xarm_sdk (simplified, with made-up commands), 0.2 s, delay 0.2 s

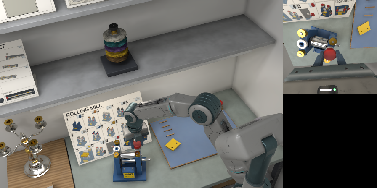R 494 333 198, 0 0 -100, 2 -100 0, 38. Base. Camera -442 552 1417, 71 -20 -68, -33 -94 -6
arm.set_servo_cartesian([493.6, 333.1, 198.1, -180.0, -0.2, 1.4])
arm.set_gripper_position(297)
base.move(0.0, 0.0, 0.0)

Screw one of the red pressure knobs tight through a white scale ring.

arm.set_servo_cartesian([492.7, 333.4, 197.9, -180.0, -0.2, -51.7])
arm.set_gripper_position(0)
base.move(0.0, 0.1, 0.0)
